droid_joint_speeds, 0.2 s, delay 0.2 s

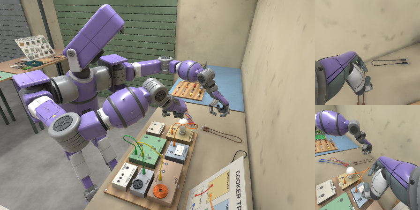R joints 116 4 -71 80 93 -67 23, 460 207 259, -33 19 -92, 51 86 -1, 14, tips 17 27 107, 17 67 108, 6 44 74, -10 40 66. L joints 115 81 -85 88 79 -58 44, 545 481 164, 5 -25 -97, -87 -48 8, 7, tips 18 -31 107, 18 -63 108, 6 -43 74, -10 -40 66. Torso joints 402. Base. Camera 868 -306 694, -60 62 -50, 71 70 1

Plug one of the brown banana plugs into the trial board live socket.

[0.09, -0.06, -0.15, -0.12, 0.14, 0.13, -0.08, 0.86, 0.000, 0.000, 0.000, 0.000, 0.000, 0.000, 0.000, 0.000, 0.000, 0.000, 0.000, 0.000, -0.15, -0.22, -0.08, -0.25, -0.48, -0.09, 0.83, 0.93, 0.000, 0.000, 0.000, 0.000, 0.000, 0.000, 0.000, 0.000, 0.000, 0.000, 0.000, 0.000, 0.001, 0.000, 0.000, 0.00]
